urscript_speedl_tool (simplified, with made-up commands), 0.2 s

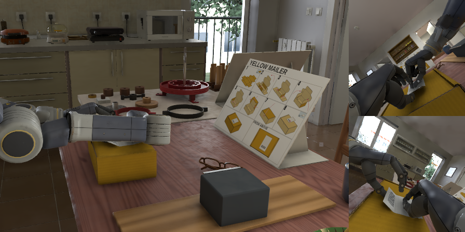R -133 380 1011, -33 79 52, -11 -58 81, 0, tips 17 46 120, 17 55 127, 6 44 68, -10 41 60, -22 40 55. L -180 359 1000, 71 67 23, -64 74 -21, 30, tips 16 -21 124, 21 -66 125, 4 -66 125, -13 -68 122, -28 -66 110. Base. Camera 1219, 0 30 96, 100 -1 0

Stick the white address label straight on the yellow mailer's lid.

right: speedl(in_tool([0.000, 0.000, 0.000, 0.00, 0.00, 0.00]), a=5)
right: rq_move(255)
right: set_thumb([0.000, 0.000, 0.000])
right: set_index([0.000, 0.000, 0.000])
right: set_middle([0.000, 0.000, 0.000])
right: set_ring([0.000, 0.000, 0.000])
right: set_little([0.000, 0.000, 0.000])
left: speedl(in_tool([0.000, 0.000, 0.000, 0.00, 0.00, 0.00]), a=5)
left: rq_move(166)
left: set_thumb([0.000, 0.000, 0.000])
left: set_index([0.000, 0.000, 0.000])
left: set_middle([0.000, -0.001, 0.005])
left: set_ring([0.000, 0.000, 0.000])
left: set_little([-0.001, -0.009, -0.002])
set_base([0.000, 0.000, 0.00])
